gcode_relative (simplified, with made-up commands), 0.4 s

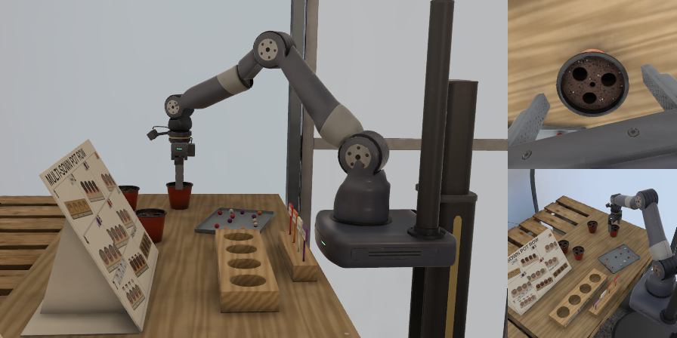R 540 -272 81, 0 0 -100, 0 -100 0, 110. Base. Camera 501 1541 447, -10 -98 -18, -100 10 2

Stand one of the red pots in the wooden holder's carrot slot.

G91 G1 X0.4 Y0.5 Z-15.1
